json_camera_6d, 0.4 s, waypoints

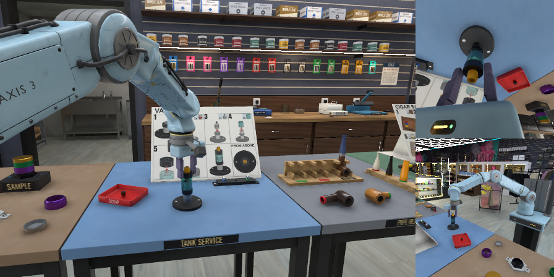R -74 100 717, -1 98 21, -66 15 -74, 40. Camera 348, 1 -98 -20
{"arm": {"position": [-0.074, 0.100, 0.717], "rotation": [0.755, 0.145, -0.639, -0.655, 0.146, -0.741], "gripper": 0.040}}

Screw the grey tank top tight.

{"arm": {"position": [-0.059, 0.102, 0.713], "rotation": [0.993, -0.005, 0.117, 0.115, 0.208, -0.971], "gripper": 0.040}}
